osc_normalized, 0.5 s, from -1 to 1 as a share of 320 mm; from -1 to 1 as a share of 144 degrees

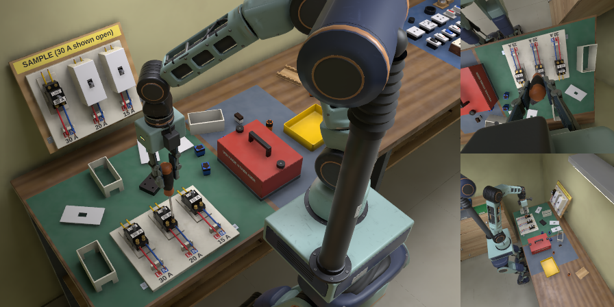R 329 278 1020, 0 0 -100, -4 100 0, 32. Base. Camera -399 664 1920, 55 -44 -71, -62 -79 1

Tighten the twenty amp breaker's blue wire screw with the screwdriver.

[-0.010, -0.011, -0.001, 0.000, -0.002, -0.399, 1.00, 0.000, 0.000, 0.000]
